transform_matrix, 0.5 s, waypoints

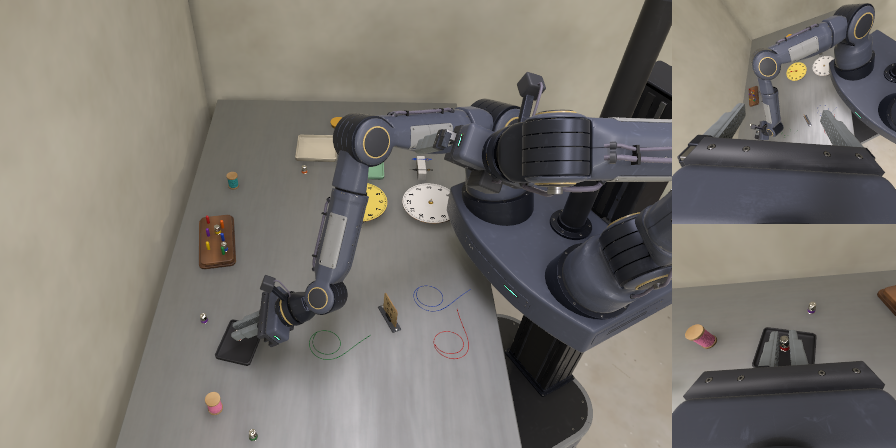R 706 -164 52, 74 -40 -55, -47 -88 0, 14. L 388 57 556, -9 -74 -67, -77 48 -42, 110. Base. Camera 850 548 1108, -32 -61 -72, -88 47 0
right matrix: 0.483 -0.474 0.736 0.706 -0.262 -0.881 -0.395 -0.164 0.836 -0.002 -0.549 0.052; gripper: 0.014
left matrix: -0.627 -0.773 -0.095 0.388 -0.476 0.477 -0.739 0.057 0.616 -0.418 -0.667 0.556; gripper: 0.110
base: 0.000 0.000 0.000

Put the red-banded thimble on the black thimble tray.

right matrix: 0.483 -0.475 0.736 0.705 -0.262 -0.880 -0.396 -0.164 0.835 -0.002 -0.550 0.041; gripper: 0.011
left matrix: -0.628 -0.773 -0.094 0.388 -0.476 0.477 -0.739 0.057 0.616 -0.419 -0.667 0.556
